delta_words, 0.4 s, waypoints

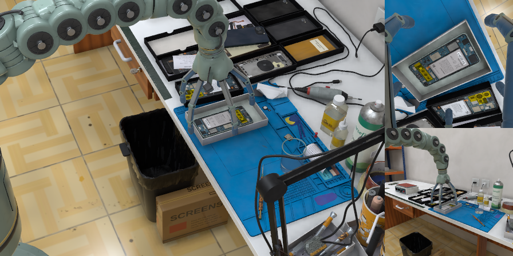R 90 1092 1124, 11 99 3, -48 3 88, 172, tips 0 -90 192, 89 -29 192, 55 75 192, -55 75 192, -89 -29 192. Camera 1158, 2 72 69, 100 -3 0

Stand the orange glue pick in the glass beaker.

R right 11 up 17 near 42 tipnear 2 ccw 8 tipright 12 close 28t500509500i483505500m490485500r510487499l518506500
